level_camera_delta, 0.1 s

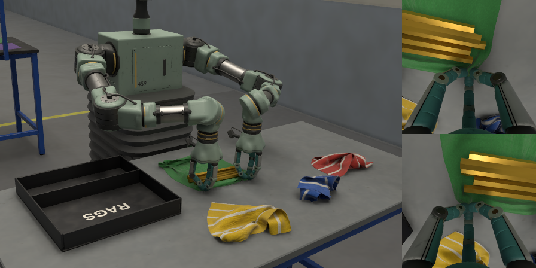R 38 640 1300, 0 100 0, 99 0 13, 0, tips 0 -7 145, 6 3 145, -4 1 147. L 178 639 1391, 0 100 0, 33 0 94, 1, tips 0 9 146, 9 -5 147, -6 -3 148. Base. Camera 655, 1 34 94, 100 -4 0

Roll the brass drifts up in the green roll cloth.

R499495501500498500530t500523484i473485477m530483472 L500497501500502500532t500475484i469518473m532519470 B500500500
